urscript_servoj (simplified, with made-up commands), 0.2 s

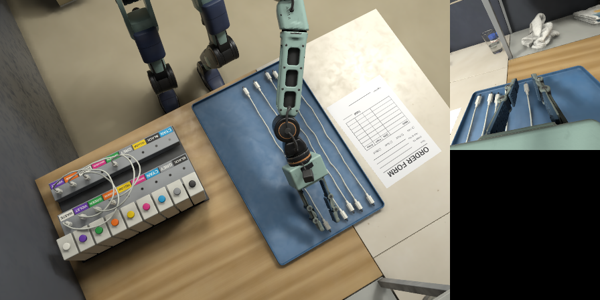R joints -37 101 -61 64 -2 -28 -106, 857 73 55, 89 3 -45, 3 -100 0, 36. Torso joints 391. Base. Camera 827 -225 1160, -23 12 -96, 45 89 0
servoj([-0.6412, 1.7656, -1.0660, 1.1206, -0.0368, -0.4859, -1.8415])
rq_move(188)
set_torso([0.391])
set_base([0.000, 0.000, 0.0000])

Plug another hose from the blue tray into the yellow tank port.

servoj([-0.6343, 1.7911, -1.0729, 1.0875, -0.0110, -0.4709, -1.8487])
rq_move(216)
set_base([0.000, 0.000, 0.0002])
